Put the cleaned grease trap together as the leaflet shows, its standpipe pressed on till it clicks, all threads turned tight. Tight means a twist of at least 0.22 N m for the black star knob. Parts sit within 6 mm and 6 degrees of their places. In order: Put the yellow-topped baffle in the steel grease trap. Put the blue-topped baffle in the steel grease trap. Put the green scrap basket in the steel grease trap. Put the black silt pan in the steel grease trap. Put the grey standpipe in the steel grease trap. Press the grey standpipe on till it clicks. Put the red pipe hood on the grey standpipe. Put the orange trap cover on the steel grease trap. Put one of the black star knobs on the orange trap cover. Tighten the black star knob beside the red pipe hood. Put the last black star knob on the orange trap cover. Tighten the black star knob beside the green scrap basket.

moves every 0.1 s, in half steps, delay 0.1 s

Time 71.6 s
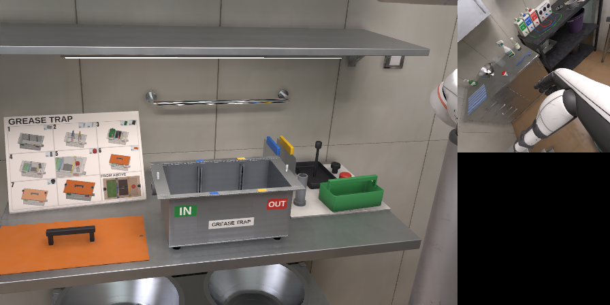C523 R645591478525551582582535454136t521485675i530648677m506649678r482650673l460647646e577555338

hold
B503498503
B510492510
B520484520
B529477530
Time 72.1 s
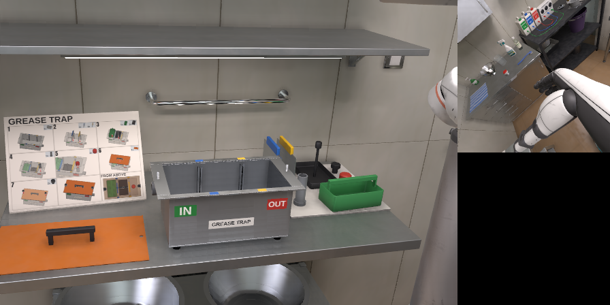C523 R644590481523551583583535456136t521485675i530648677m506649678r482650673l460647646e578555339

B538471538
B545466545
B550460551
B551460552
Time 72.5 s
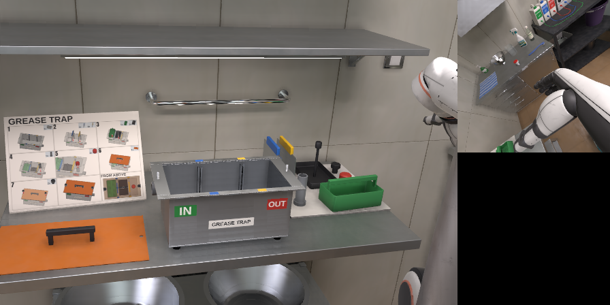C523 R639591509513551585587535466136t521484675i530648677m506649678r482650673l460647646e589555356

B550463550
B550465549
B546468546
R503504508 B539472539
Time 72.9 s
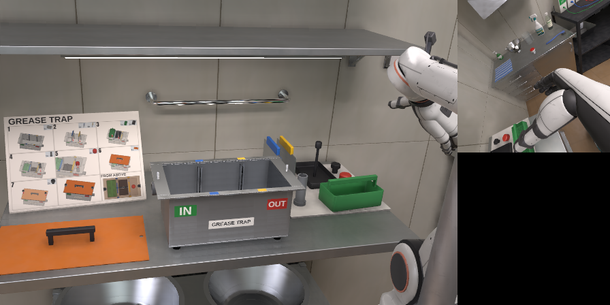C523 R627590538500551586592534480136t521484675i530648677m506649678r482650673l460647646e602556381

B532476533
B522482523
B512490513
hold
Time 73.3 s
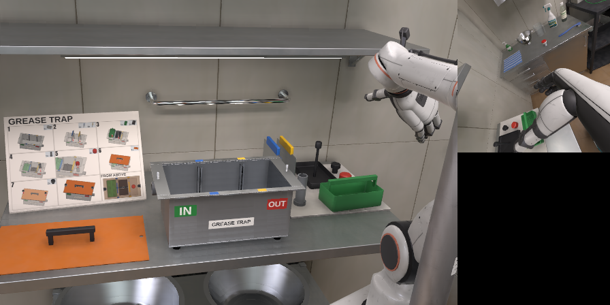C523 R618591556492551585593534487136t521484675i530648677m506649678r482650673l460647646e607555400

hold
hold
hold
hold
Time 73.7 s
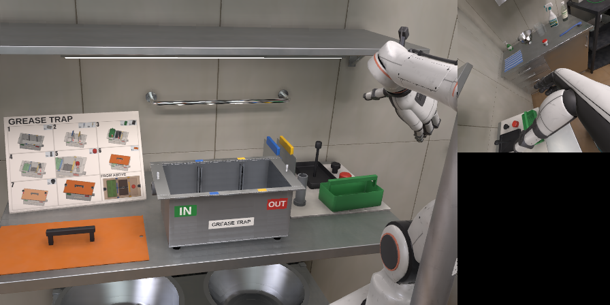C523 R618591556492551586593535488136t521484675i530648677m506649678r482650673l460647646e607555400

hold
hold
R488514521493496496500t500505501i500495501m500495500r500495500l500497502
R476530544484492492500t500510501i500490501m500489500r500489500l500492504
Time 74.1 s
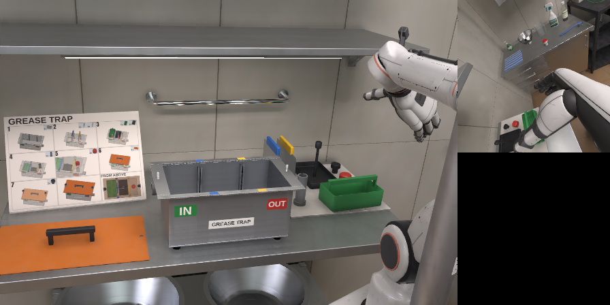C523 R617592557492553585594533489136t521485676i530647677m506648678r482649673l460647646e607554402

R468540558481490489500t500511501i500488501m500488500r500488500l500492504
R467542557485490490500t500512500i500489500m500488500r500488500l500494503
R466544554489490491500t500512500i500489500m500488500r500488500l501496502
R468546551493488493500t500512500i500489500m500488500r500488500l501496502
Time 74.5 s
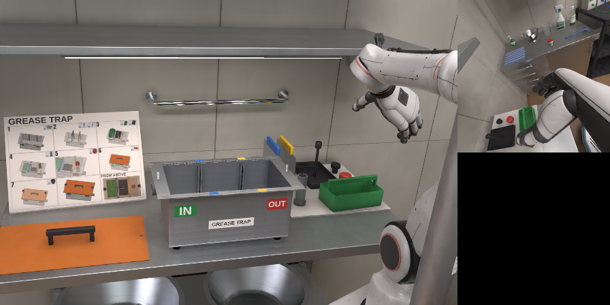C523 R611600567490563577596526491113t522499677i530633678m506634678r482635673l460638650e606548415

R468548548497488493500t500513500i500489500m500488500r500488500l501494503
R466548547499488494500t500512500i500489500m500488500r500488500l500491503
R466552547499488494500t500511500i500489500m500488500r500488500l500491503
R466552547502488494500t500510500i500489500m500488500r500488500l500492502
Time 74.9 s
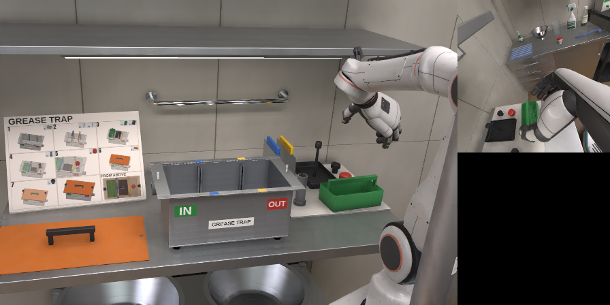C523 R604611578487566574598520499083t522514677i530619678m506619678r482619673l461629654e604544428

R466552544503488492500t500510500i500488500m500488500r500488500l500490501
R464552543503488495500t500509500i500488500m500488500r500488500l500487500
R464552543503488495500t500509500i500487500m500488500r500488500l500489500
R464550543504490493500t500509500i500487500m500488500r500488500l500490500
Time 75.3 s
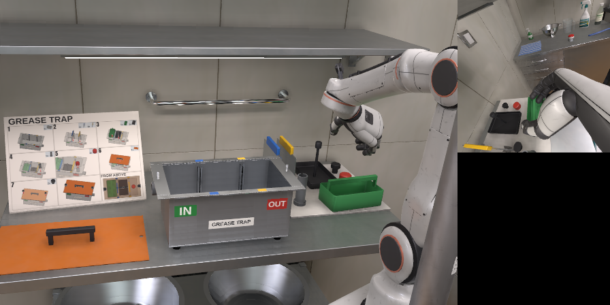C523 R596623588484566574599515507056t521526677i530604678m506604678r482604673l461615655e601542441

R462544547504490493500t500509500i500493500m500490500r500494500l500488500
R459540550502490494500t500510500i500493500m500495500r500495500l500489500
R460534553500492493500t500499500i500498500m500499500r500497500l500489500
R458526559499492494500t501509498i500491498m500496499r500497500l500492500
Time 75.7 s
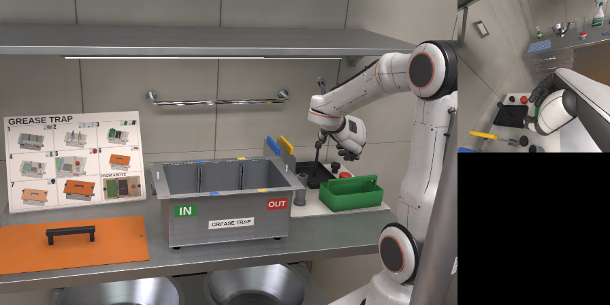C523 R588633599483566573598510515034t522537677i530593678m506593678r482594673l461602655e596542455

R459518562498494496500t500501500i500499500m500498500l500499500
R459512564496494495500t500504500m500499500l500498500
R458508563496494495500t499501501
R458504563498494496500t500510498i500495498m500498499
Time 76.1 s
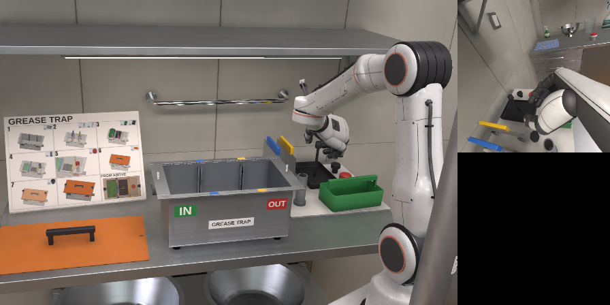C523 R579637612482569570598506519030t522540676i530591678m506591678r482592673l461597655e590545470

R458502563497494498500t500501500i500500499m499500500
R458500566495494497500t500499500i500501500m500501500
R461500565495496497500t500496501
R461500563495494497500
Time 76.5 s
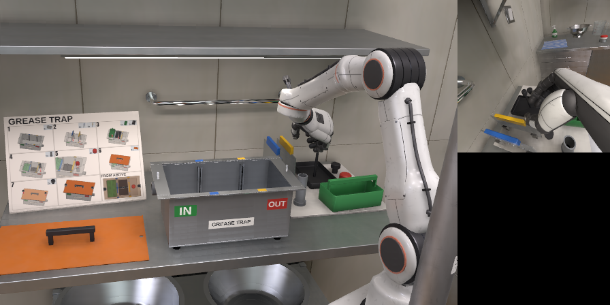C523 R568639628482573566597504523028t521542676i530591678m506591678r482592673l461595655e583553486

R459500564495494497500
R462500564492492497500
R468506558486492500500m500499500
R476508551480492501500
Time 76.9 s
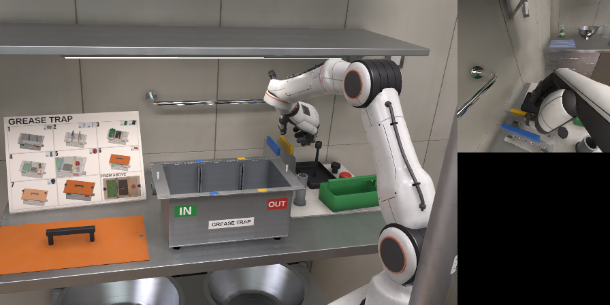C523 R560640641480577560596504527029t522542676i530591678m506592678r482592673l461595655e579559496

R487504530486494503500
hold
hold
hold
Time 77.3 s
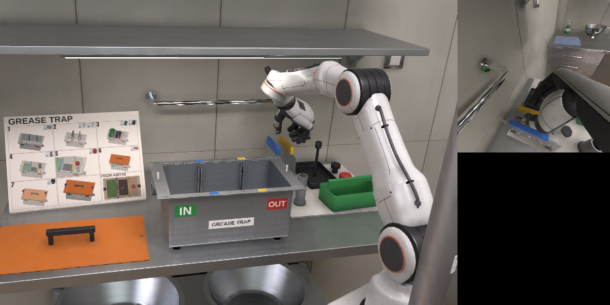C523 R558642646478582553595507529028t522541676i530591678m506591678r482592673l461595655e577566503

hold
hold
hold
R501496496
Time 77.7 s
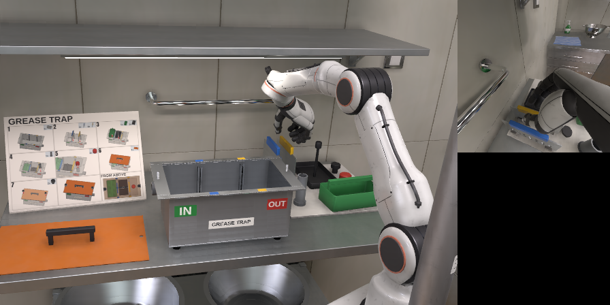C523 R558642646477582553595507529028t522541676i530591678m506591678r482592673l461595655e577566503

hold
hold
hold
R506518506
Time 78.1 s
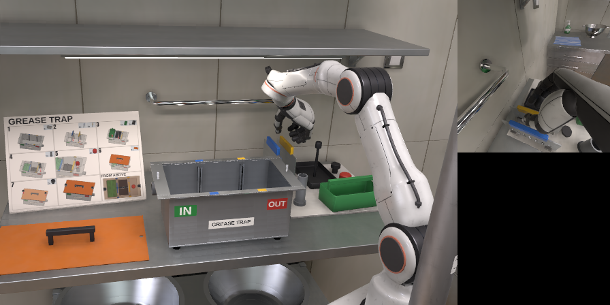C523 R558641645477582553595507529028t522541676i530591678m506591678r482592673l461595655e577565503

R510536514
R511546517498500499500
R507536514t500502500i500497500m500498500r500497500l500496500
R503530509i500499500m500499500r500496500
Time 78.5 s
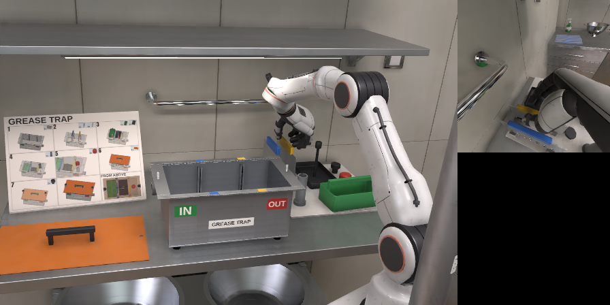C523 R559649649478582552595507529028t522541676i530591678m506591678r482592673l461595655e577568506

R503524507t501510498i500495499m500498499l500496500
R499520504t500503500i500498500m500498500
R501514503t500505499i500497499r500496500l500496500
R500508500t499497501i500500501r500498500l500497500
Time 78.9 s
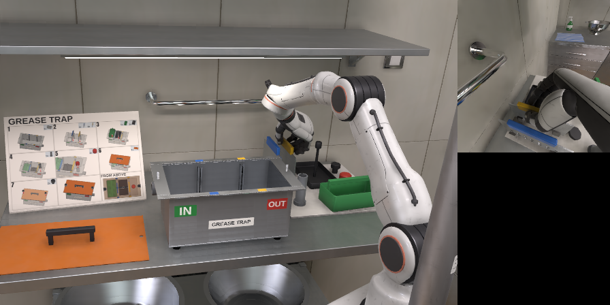C523 R559655650478582552595507529019t522548676i530587678m506588677r482588673l461591655e576572509

Rt499502501i500497501m500496501r500495500l500494500
Ri500497501m500495500r500495500l500494500
Rt500504500i500494500m500495500r500495500l500494500
Rt500505500i500493500m500494500r500495500l500494500
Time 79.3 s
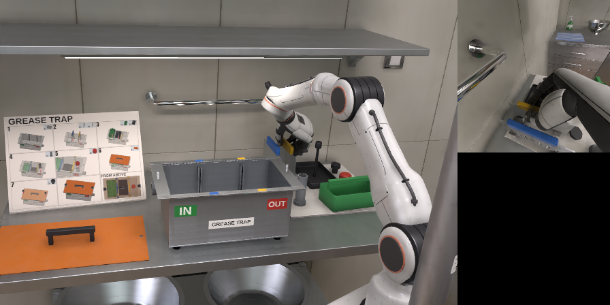C523 R559655650478582553595507529013t521549677i530583679m506583678r482581673l460583655e576572510

Rt500505500i500493500m500495500r500495500l500494500
Rt500499500i500498499m500498500r500495500
Rt501510496i500494497m500498498l501499500
Rt502521493i499491496m500497498r500497499
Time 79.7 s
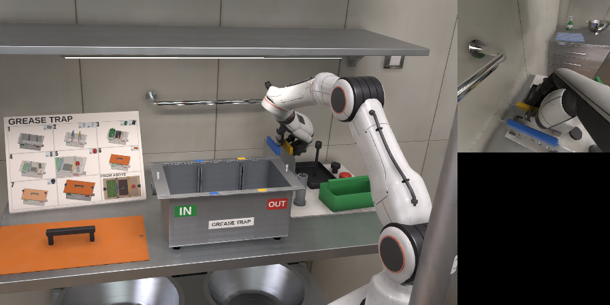C523 R559655650478582553595507529010t521548677i530579679m506580679r482577673l460577655e576572510

Rt503528490i499488495m500495497r500496498
Rt502526491i499487495
Ri499486495m500493497l500499500
R498488499
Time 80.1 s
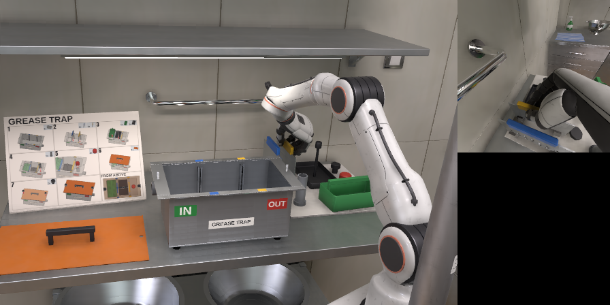C523 R559655651478582553595507529007t521552676i530580678m506580678r482577673l461578655e576572510

R499474497
R499454497
R499440497
R506440492500494500500
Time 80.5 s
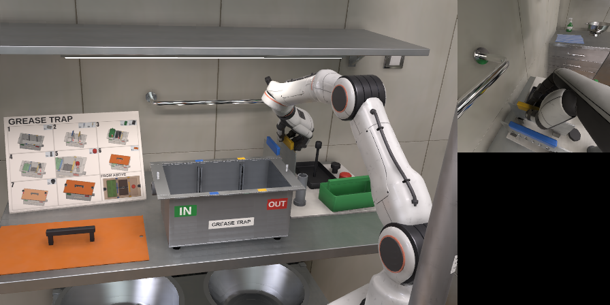C523 R559648651478582553595507530007t521552676i529579678m505580678r482577673l461577656e577570508

R516450479500482500500
R531466453500478500500
R544480419500484500500
R552488393500490500500
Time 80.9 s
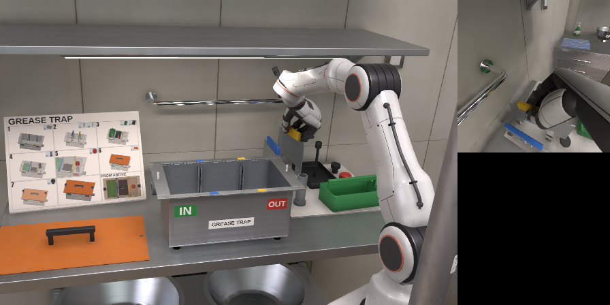C523 R563641644472582550591506541007t522552676i529580678m505580678r482576673l461577655e581563501

R555490381498498499500
R554490380
R551488380498506499500
R551486377497508498500
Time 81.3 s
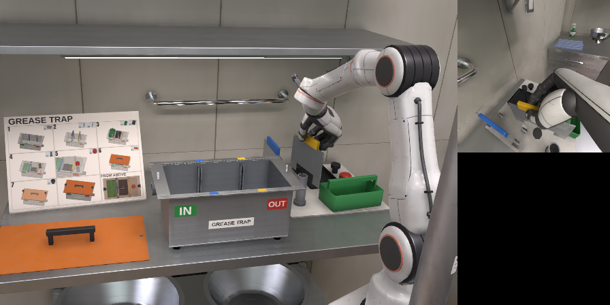C523 R574639619471582550590506542007t522552676i529580678m505580678r482576673l461577655e590549480

R547484375497510498500
R543480377497510498500
R539472380497510498500
R529458385497510498500
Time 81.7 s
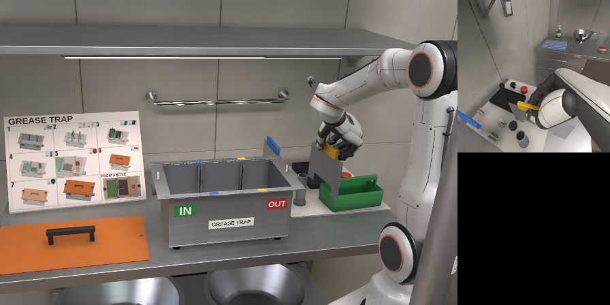C523 R584635592476582552593505536007t522552676i529580678m505580678r482576673l461577655e597542456

R509436396495508497500
R479420419495506497500
R442410447494502494500
R412414473494500494500
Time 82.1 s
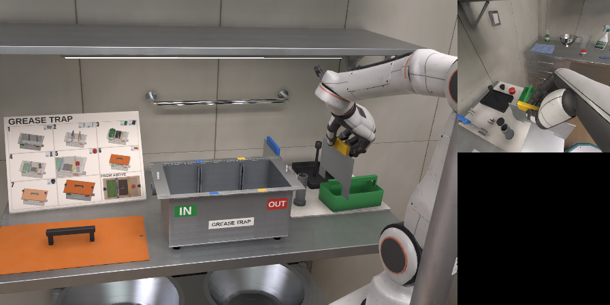C523 R584621572481583553595503530007t522552676i529580678m505580678r482576673l461577655e605543433

R395420488495500497500
R385430496495500497500
R381442498t501524491
R372458497498498496500
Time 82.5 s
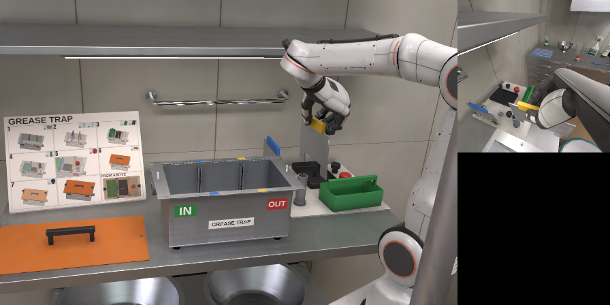C523 R562605569485585550596499530006t522552676i529580678m505580678r482576673l461577655e605542439

R367484493498500496500
R373512492497502498500
R380526492498500499500
R399526493498500499500
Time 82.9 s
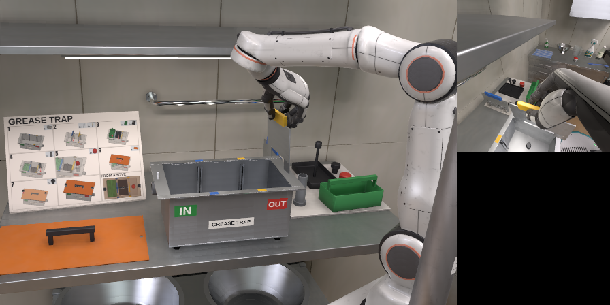C523 R532604567490586549596496528006t522553676i529580678m505580678r482576673l461577655e588543456

R426520496
R451514498
R479506498
Rt500523491i499484494r501496498
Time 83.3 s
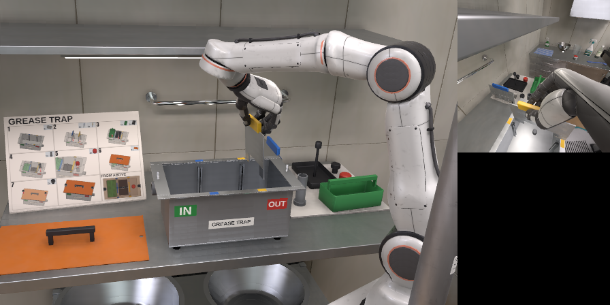C523 R521608567490587549596495528006t522553676i529580678m505580678r482576673l461577655e580545461

hold
hold
hold
hold
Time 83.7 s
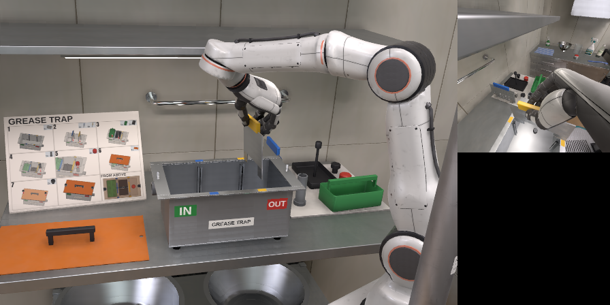C523 R521608567490587549596496528006t522552676i529580678m505580678r482576672l461577655e580545461

R504496501
hold
hold
hold
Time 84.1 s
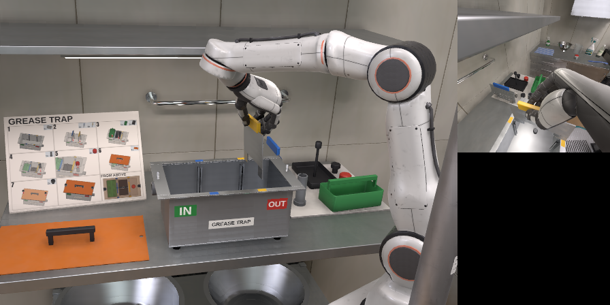C523 R521608567489587549596496528006t522552676i529580678m505580678r482576672l461577655e580545461

R504502498502500504500
R506506499506498506500
R507506500507498507500
R507506500506498506500
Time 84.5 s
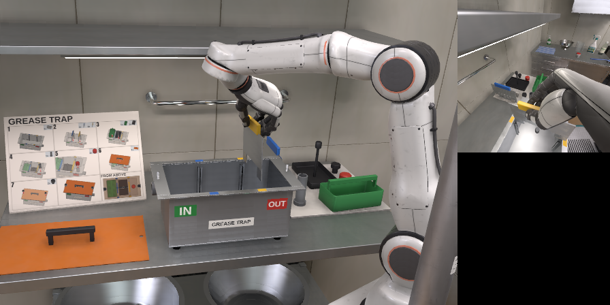C523 R521609567486584552596498529006t522552676i529580678m505580678r482576672l461577655e582544459

R506508499502498504500
R504510498t499523492i500484494m501495498
R503510499
R503508499
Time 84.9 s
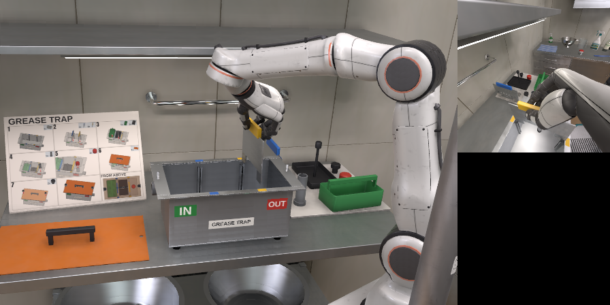C523 R522612567484584553595500530007t521552676i530580678m506580678r482576672l461577655e583544458

R502506504
R501504506
R502504501503500502500
R503506492506500502500
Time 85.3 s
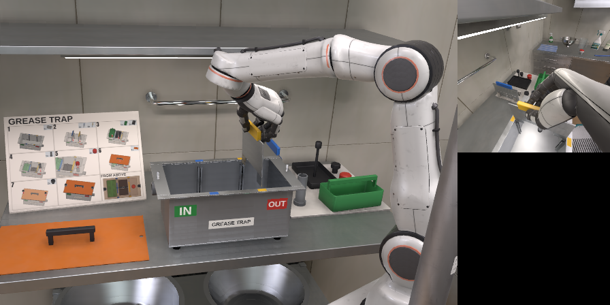C523 R522613568484583553595499530007t521552676i530580678m506580678r482576672l461577655e583544459

R505508489506500502500
R505510489506500502500
R506512492
R503512495
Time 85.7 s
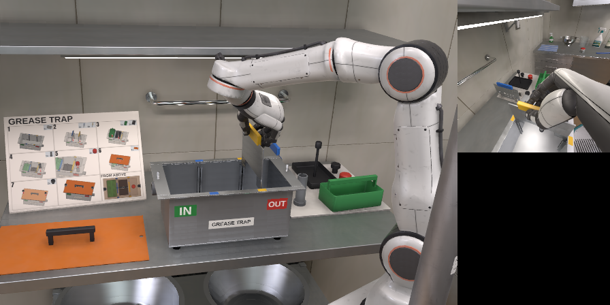C523 R522616567483581557595499530007t521552676i530580678m506580678r482576672l461577655e584544457

R502508497500500500500
hold
hold
hold
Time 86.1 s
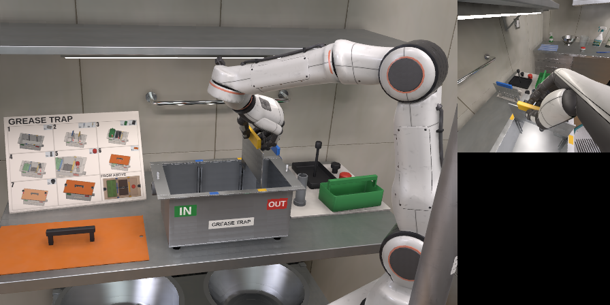C523 R522617566483580557595499530007t521552676i530580678m506580678r482576672l461577655e584544457

R504508501499500502500
R506522499499502504500
R506538499
R504550498499500502500
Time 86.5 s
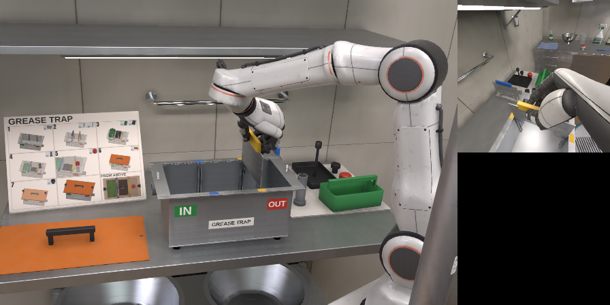C523 R522621566482580557596501529007t521552676i530580678m506580678r482576672l461577655e584544457

R503562499
R503568499
R503572499
R504570498
